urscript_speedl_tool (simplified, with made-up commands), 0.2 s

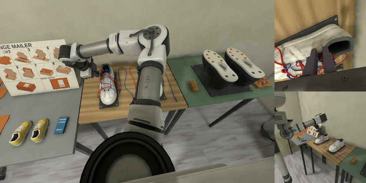R -243 497 498, 20 89 40, -11 -38 92, 13. Base. Head -9 54. Camera 618, 0 80 59, 100 0 0

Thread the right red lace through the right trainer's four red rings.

speedl(in_tool([-0.001, 0.001, 0.004, 0.01, -0.01, 0.00]), a=5)
rq_move(255)
set_base([0.000, 0.000, 0.00])
set_head([0.00, 0.00])
